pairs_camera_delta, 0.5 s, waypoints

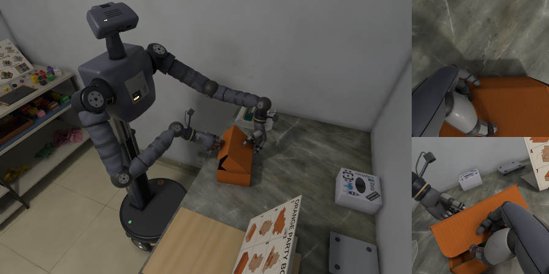R 68 11 1211, 68 5 73, 63 47 -62, 12, tips 15 27 124, 16 65 125, 6 44 74, -10 40 66, -22 39 60. L 221 54 1225, -64 76 5, -65 -51 -57, 52, tips 14 -1 124, 15 -92 125, 6 -44 74, -10 -40 66, -22 -39 60. Base. Camera 1875, -3 -74 -67

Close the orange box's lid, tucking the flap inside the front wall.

R: position x=+15 y=+15 z=+9 rotation rx=+1.3 ry=+2.4 rz=-3.4 grip=+2 thumb thumb_x=+0 thumb_y=+0 thumb_z=+0 index index_x=-2 index_y=+3 index_z=+1 middle middle_x=+0 middle_y=+0 middle_z=+0 ring ring_x=+0 ring_y=+0 ring_z=-1 little little_x=+0 little_y=+0 little_z=+0 | L: position x=-1 y=+1 z=+1 rotation rx=-0.6 ry=+1.5 rz=-1.8 grip=+1 thumb thumb_x=+0 thumb_y=+1 thumb_z=+0 index index_x=+0 index_y=+0 index_z=+0 middle middle_x=+0 middle_y=+0 middle_z=+0 ring ring_x=+0 ring_y=+0 ring_z=+0 little little_x=+0 little_y=+0 little_z=+0 | base forward=+0 left=+0 turn_left=+0.0
